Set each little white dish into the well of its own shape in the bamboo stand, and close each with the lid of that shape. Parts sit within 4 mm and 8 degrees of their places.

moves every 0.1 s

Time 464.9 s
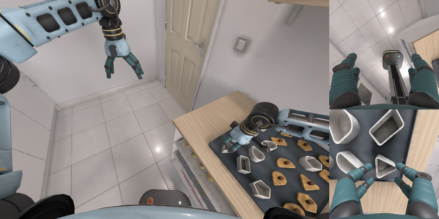C550 R583626303500600500415500447048t519468631i519532631m481532631r481468631e630543248 L462565354500600500600500496111t519566631i519434631m481434631r481566631e419524292 E503549

E492499
E471497
E440494
E407491
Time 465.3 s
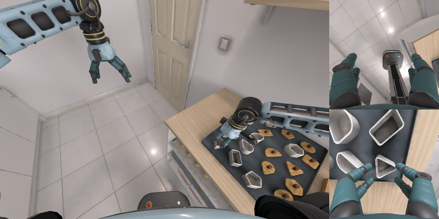C549 R571627313500600500424500434048t519468631i519532631m481532631r481468631e625544267 L444566346500600500599500511111t519566631i519434631m481434631r481566631e410524278 E494549

E379488
E360486
E350485
E351485
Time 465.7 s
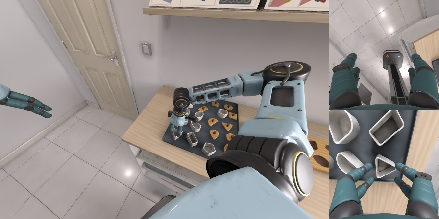C546 R512628335500600500475500403048t519468631i519532631m481532631r481468631e583545327 L389567291500600500576500565111t519566631i519434631m481434631r481566631e399525216 E460545

E364486
E386488
E417491
E452495
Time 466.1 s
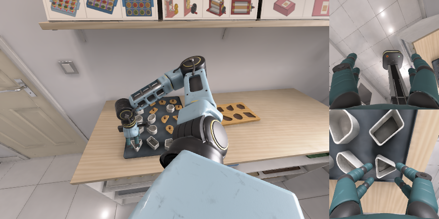C543 R462629326500600500522500402048t519468631i519532631m481532631r481468631e529546352 L373568230500600500537500593111t519566631i519434631m481434631r481566631e417526168 E432542

hold
hold
hold
hold
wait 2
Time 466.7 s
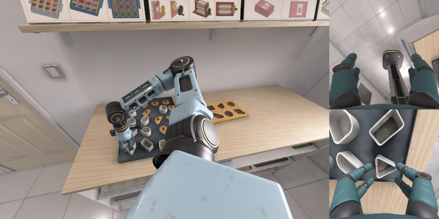C542 R458629324500600500526500404048t519468631i519532631m481532631r481468631e523546353 L373568224500600500533500594111t519566631i519434631m481434631r481566631e420527164 E430542

R502505501500499500500
R502510502
R502516501
R501518500500499501500e488493499
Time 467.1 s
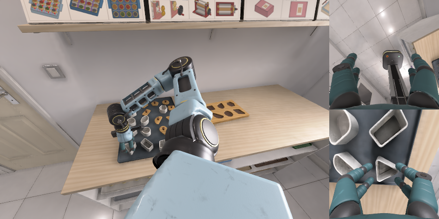C542 R458633325500600500527500404048t519468631i519532631m481532631r481468631e522546353 L373568224500600500533500594111t519566631i519434631m481434631r481566631e420527164 E430542

R501516500
R501512500
hold
hold
